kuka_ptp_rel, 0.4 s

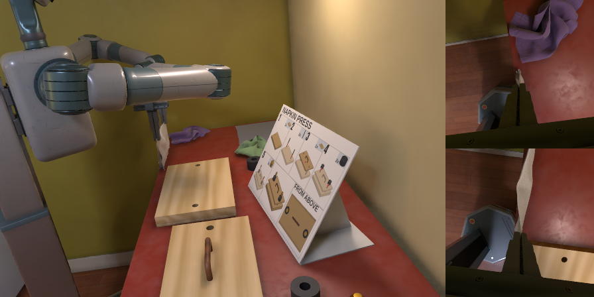R joints 80 -1 -88 113 -97 95 -125, 388 127 141, -4 2 -100, 85 -53 -4, 2. L joints 106 56 -118 119 91 -75 120, 507 323 140, -3 2 -100, 86 -51 -4, 2. Torso joints 750. Base. Camera -57 -1135 565, 47 81 -36, 83 -54 -14

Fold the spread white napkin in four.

R: PTP_REL {A1 -1.94, A2 4.66, A3 1.11, A4 -2.84, A5 1.21, A6 -2.58, A7 -5.81}
R: GRIP(0.0)
L: PTP_REL {A1 -2.04, A2 -6.51, A3 -0.07, A4 -7.70, A5 3.52, A6 -1.22, A7 -2.02}
L: GRIP(0.0)
